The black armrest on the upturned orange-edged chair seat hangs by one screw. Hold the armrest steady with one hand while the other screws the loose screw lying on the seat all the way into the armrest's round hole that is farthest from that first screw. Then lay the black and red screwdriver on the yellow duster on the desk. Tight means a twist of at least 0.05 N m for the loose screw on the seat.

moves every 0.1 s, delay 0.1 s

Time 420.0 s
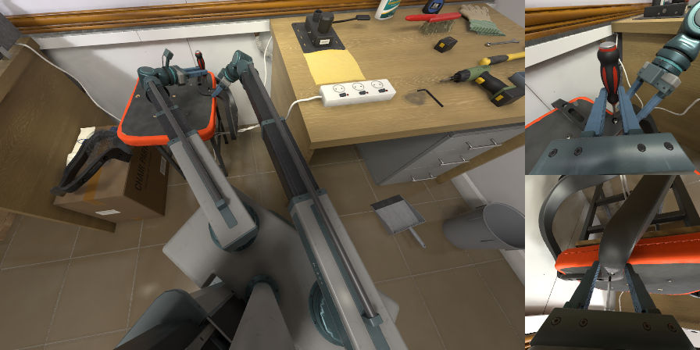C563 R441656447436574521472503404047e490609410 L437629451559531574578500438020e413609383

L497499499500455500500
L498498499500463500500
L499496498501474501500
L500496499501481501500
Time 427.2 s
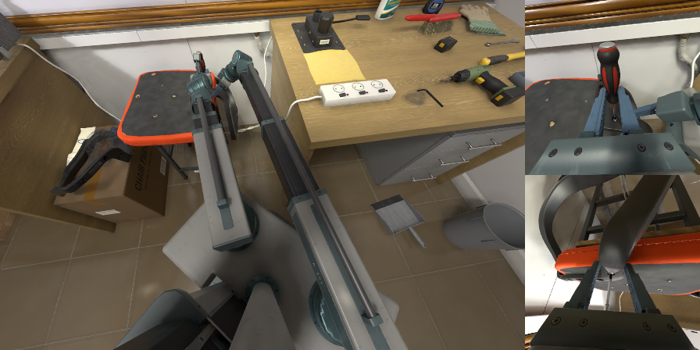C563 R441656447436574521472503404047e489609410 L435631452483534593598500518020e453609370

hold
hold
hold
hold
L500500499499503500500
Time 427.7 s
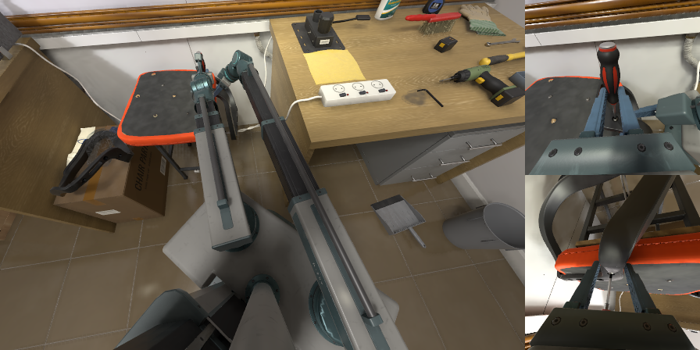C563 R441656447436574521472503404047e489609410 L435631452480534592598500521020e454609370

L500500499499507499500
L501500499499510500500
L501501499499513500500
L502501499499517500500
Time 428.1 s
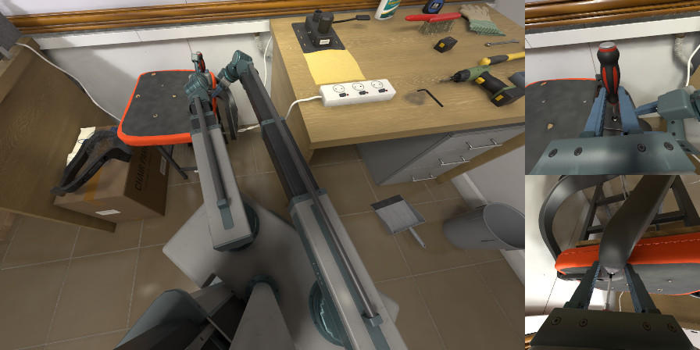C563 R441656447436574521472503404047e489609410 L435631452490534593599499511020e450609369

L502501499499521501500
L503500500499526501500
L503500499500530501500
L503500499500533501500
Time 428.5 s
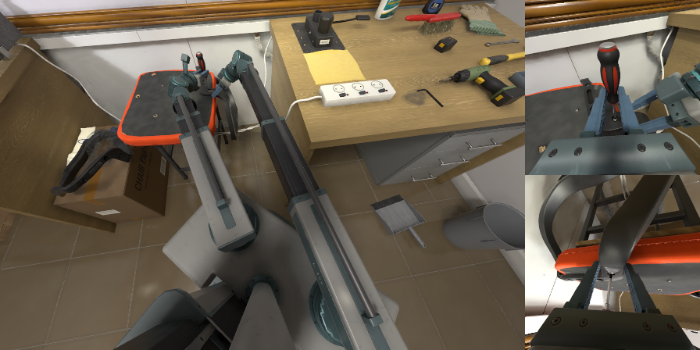C563 R441656447437574521472503404047e489609410 L436631452522534591597499477020e436609371

L503499499500533501500
L502499498500532501500
L502499498501532501500
L502499498501532501500
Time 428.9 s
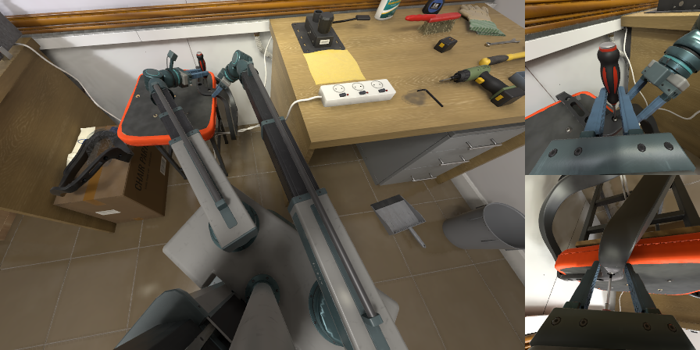C563 R441656447436574521472503404047e489609410 L437631451561534571576499435020e414609383

L502499497500532501500
L501499497501532501500
L501499497501532501500
L500499497500528500500
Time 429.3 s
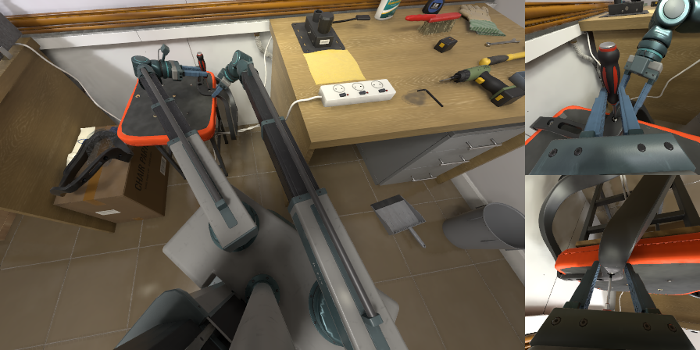C563 R441656447436574521472503404047e489609410 L437631450587534536538500408020e398609403

L500499497500523500500
L500498498501514500500
L499497499
L498495499501501499500
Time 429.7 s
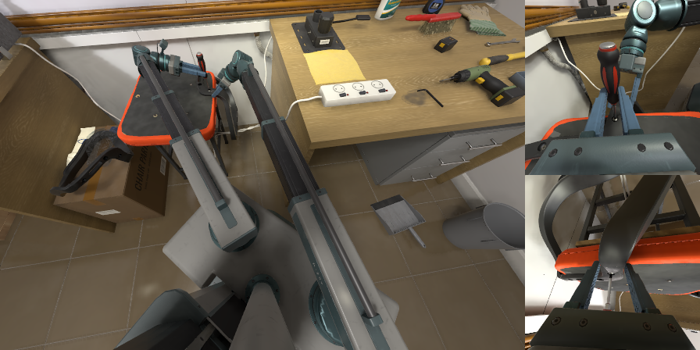C563 R441656447436574521472503404047e490609410 L437631449593534510511500401020e392609421

L498492499501497497500
L498493500500483498500
L500495501500468499500
L501496501501457499500
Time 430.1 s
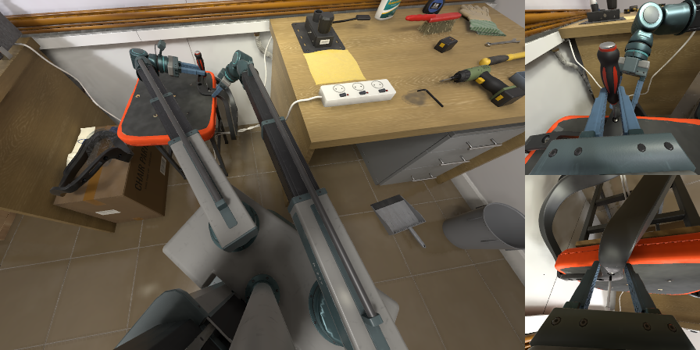C563 R441656447436574521472504404047e490609410 L437629450589531532534500406020e394609408

L499497502500450500500
L498498501500448500500
L498498501500449500500
L498498500500452500500
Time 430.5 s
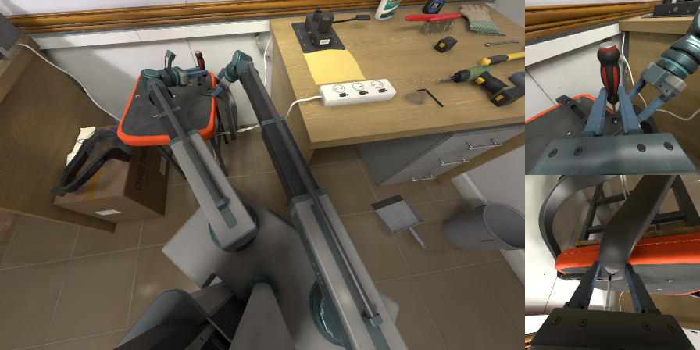C563 R441656447436574521472503404047e490609410 L436630451552532579584499445020e413609383

L497499499500455500500
L497498499500463501500
L499496499501473501500
L500497500501480500500
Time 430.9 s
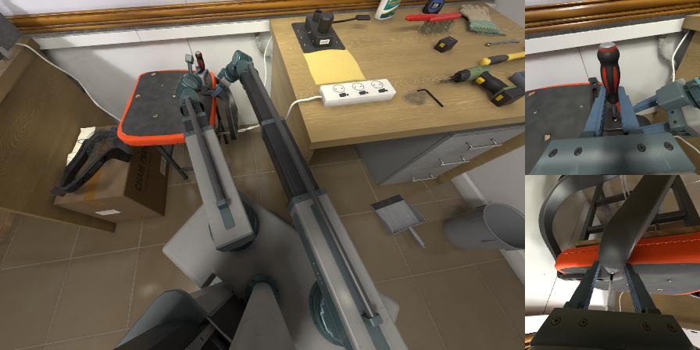C563 R441656447436574521472503404047e489609410 L435630451499532595600500502020e443609368

L500498500500485500500
L500498500500490500500
L500498499500495500500
hold
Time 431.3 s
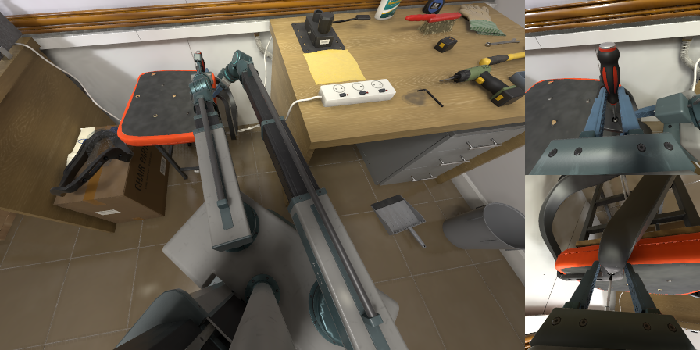C563 R441656447436574521472503404047e489609410 L435630451480532593598500521020e454609369

hold
L500500500
L500500501499500500500
L500500500
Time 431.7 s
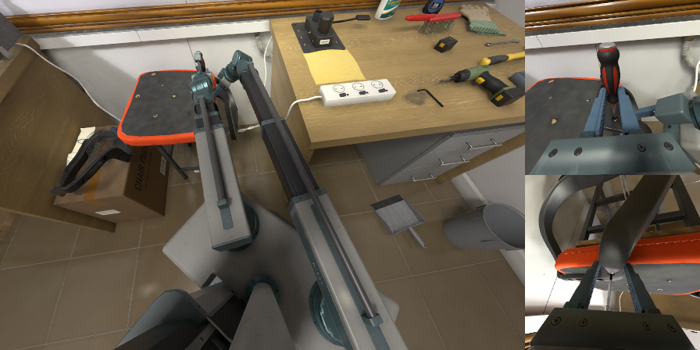C563 R441656447436574521472503404047e489609410 L435630451480533592598500521020e454609369

L500500500499500500500
L500500500
L500501500499502500500
L500502500499505500500
L501502500499507500500
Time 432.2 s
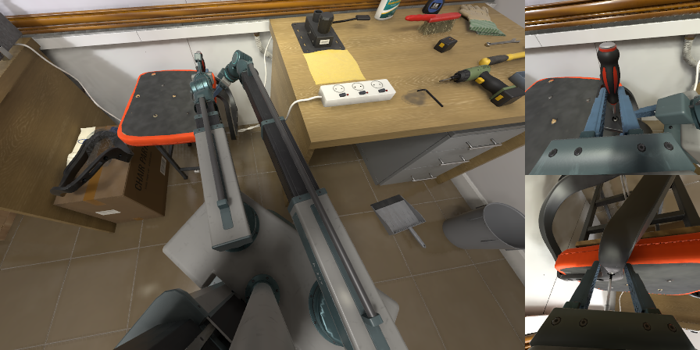C563 R441656447437574521472503404047e489609410 L435630452481533592598500520020e454609370

L501501500499505500500
hold
hold
L500498499500500500500
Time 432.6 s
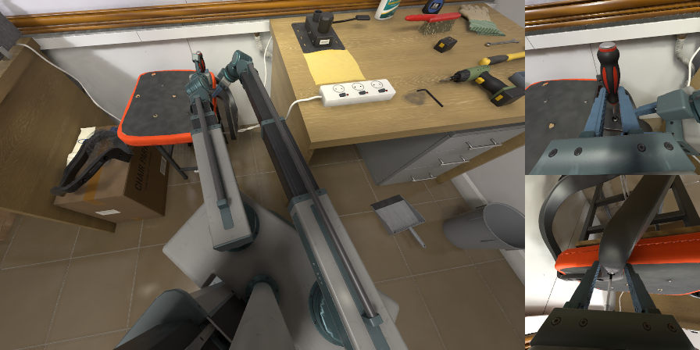C563 R441656447437574521472503404047e489609410 L435630452487533593599500514020e451609369

L500496498501500500500
L500496497501496500500
L500497498501492500500
hold
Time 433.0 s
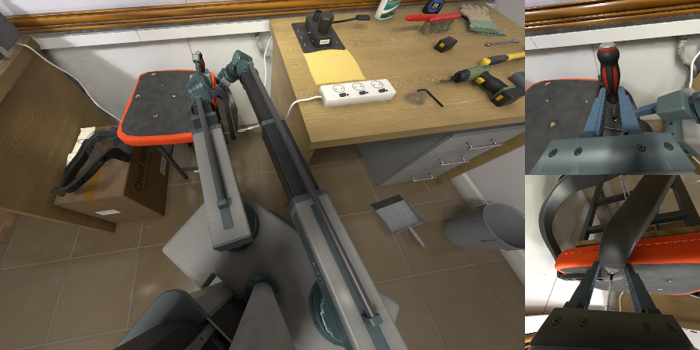C563 R441656447436574521472503404047e489609410 L435630451483533593598500518020e452609369

L500498500500498500500
hold
L501499500
L500500500499500500500
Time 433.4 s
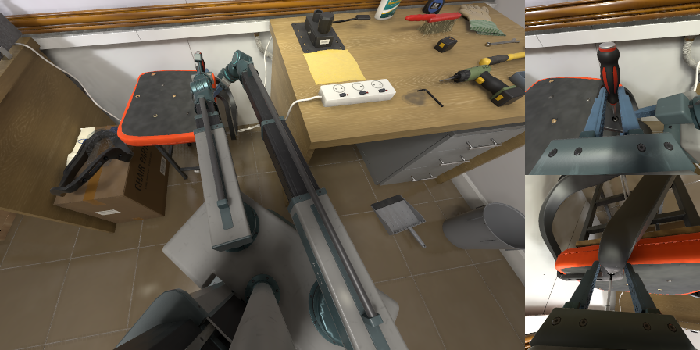C563 R441656447436574521472503404047e489609410 L435630451480533592598500522020e454609369

L500500500
L500501500
L500501500499502500500
L500502500498505500500
L500502500499507500500
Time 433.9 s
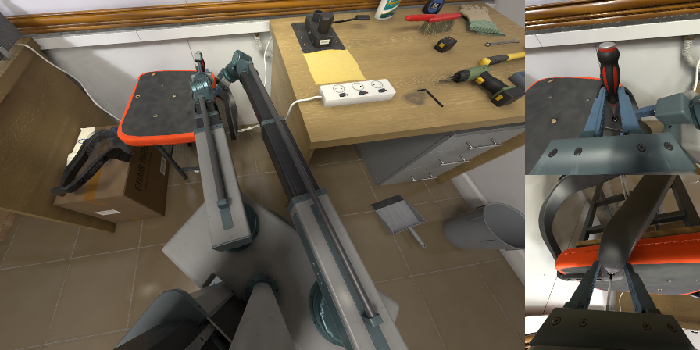C563 R441656447437574521472503404047e489609410 L435630452482533593598499520020e453609369

L501502500499505500500
hold
hold
L500499499500501500500
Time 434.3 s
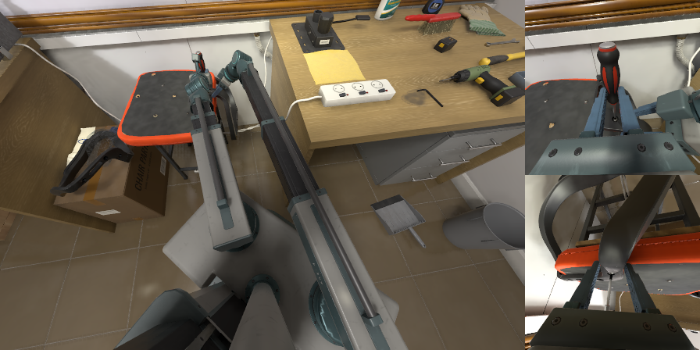C563 R441656447437574521472503404047e489609410 L435630452487533593599500514020e451609369

L500497498501500500500
L500496498501496500500
L500497499501492501500
hold
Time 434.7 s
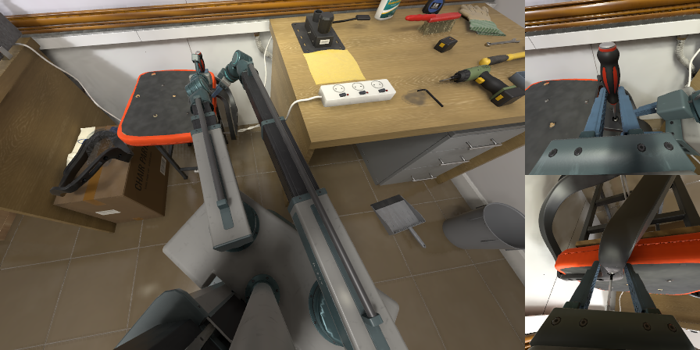C563 R441656447436574521472503404047e489609410 L435630451485532593599499516020e452609369

L500498500500498500500
hold
L501499500
L501500500499500500500
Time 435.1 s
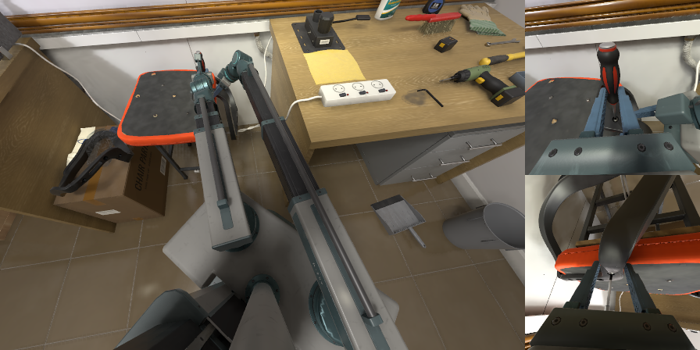C563 R441656447436574521472503404047e489609410 L435630451480533592598500521020e454609369

L500500500
L500500499
L500501499499502500500
L500502500499505500500
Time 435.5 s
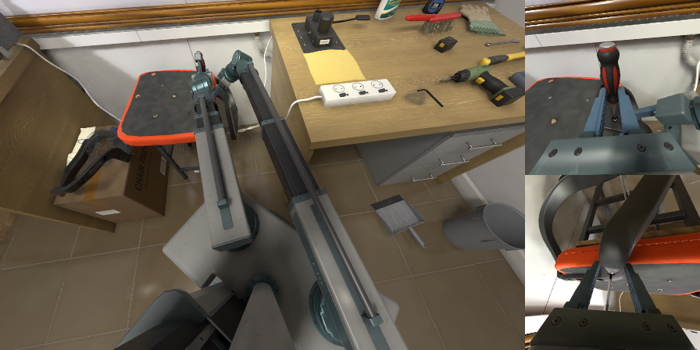C563 R441656447436574521472503404047e489609410 L435630452480533592598500521020e454609370

L500502500499507500500
L500501500499505500500
hold
hold
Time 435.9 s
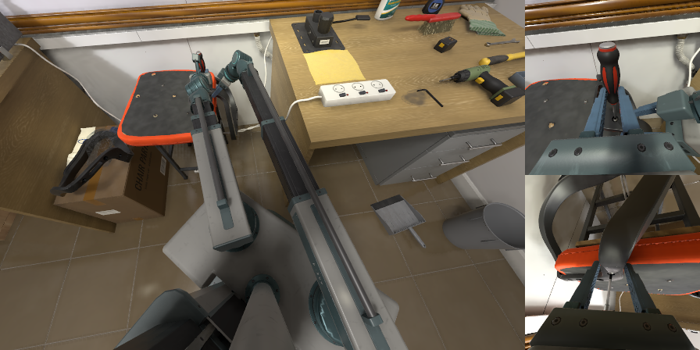C563 R441656447436574521472503404047e489609410 L435631452487534593599500514020e451609369

hold
L501500499500504500500
L501500499499509500500
L501500499499515500500
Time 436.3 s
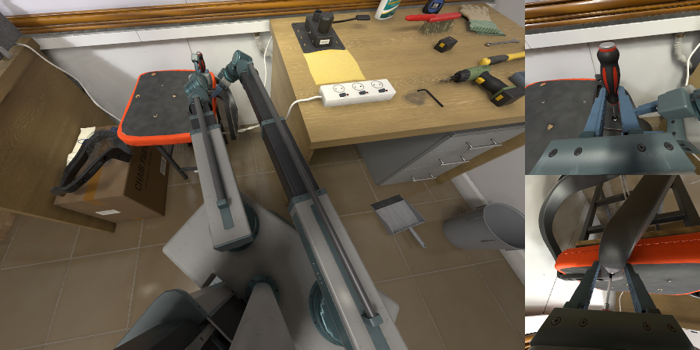C563 R441656447436574521472503404047e489609410 L435631452491534594599500510020e450609369

L502500499499521500500
L502500499499526501500
L503500499500530501500
L503500499500532501500
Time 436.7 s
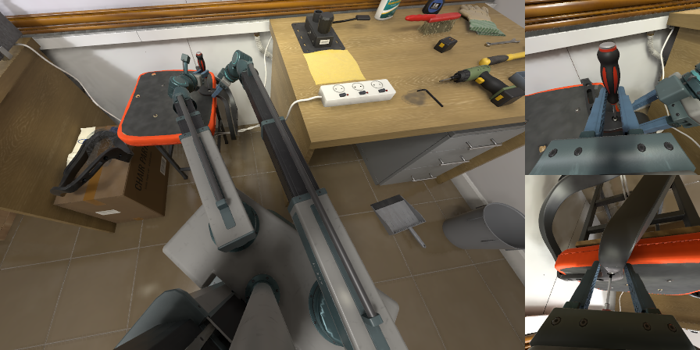C563 R441656447437574521472503404047e489609410 L436631452521534591597499478020e436609371

L503499498500533501500
L503499498500533501500
L502499498501532501500
L502499498501532501500
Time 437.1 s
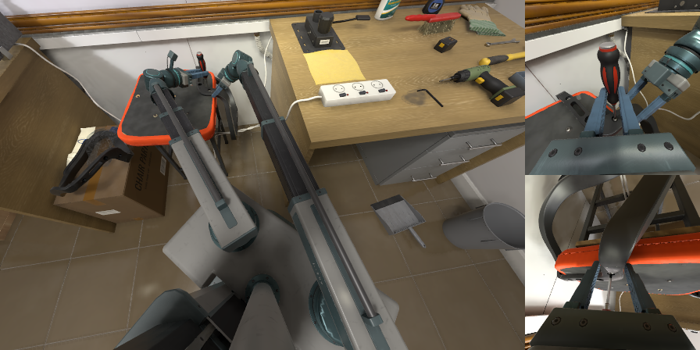C563 R441656447436574521472503404047e489609410 L437631451565534568572499431020e409609387

L502499497501533501500
L501499497501533501500
L501499497501532501500
L501499497501529500500
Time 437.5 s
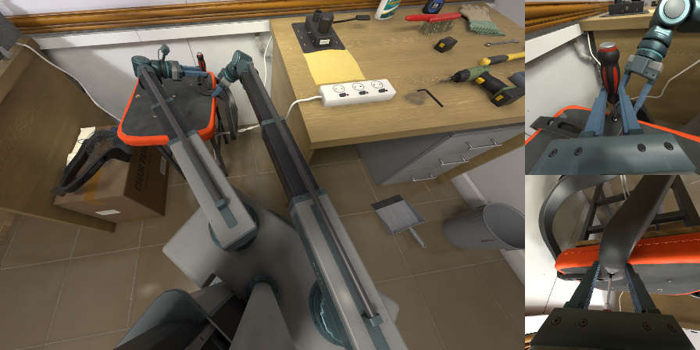C563 R441656447436574521472503404047e489609410 L437631450587534536538500408020e398609403

L500498497501523500500
L500498498501513500500
L500497499501505500500
L498494499501501498500
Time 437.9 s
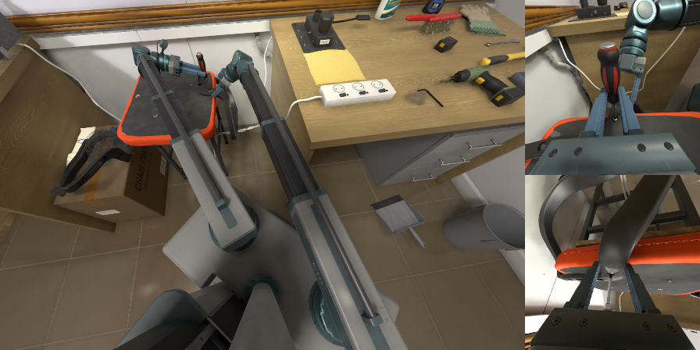C563 R441656447436574521472504404047e490609410 L438631449593534511511500401020e392609421

L498492499501498497500
L498493500501484498500
L500495501500467499500
L500496501500455499500
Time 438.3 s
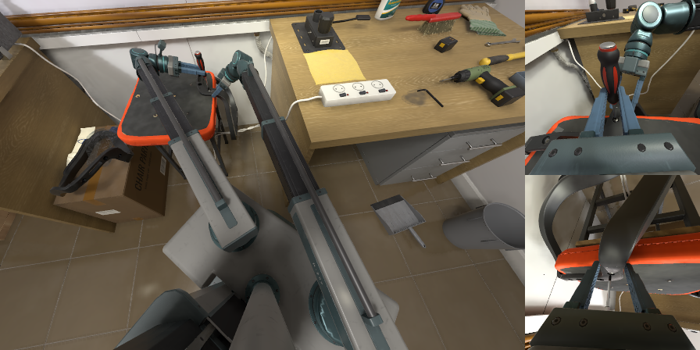C563 R441656447436574521472504404047e490609410 L437630450591532525527500404020e392609416

L499497501500450499500
L499497501500449500500
L499498501500449500500
L497498500500452500500
